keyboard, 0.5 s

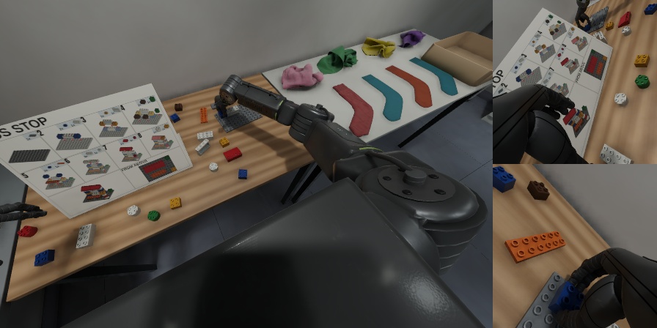R -110 533 586, -1 100 0, -52 -1 85, 26, tips 12 20 104, 19 58 105, 5 58 105, -8 36 47, -18 35 43. L -469 368 43, 1 100 0, -24 0 -97, 81, tips 13 10 103, 18 -89 104, 3 -90 105, -11 -90 102, -24 -88 86. Base. Camera 560, 0 86 51, 100 0 0

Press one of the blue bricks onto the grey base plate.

R> f1 x15 thumb 0 3 -2 index 0 -1 0 middle 0 -1 -1
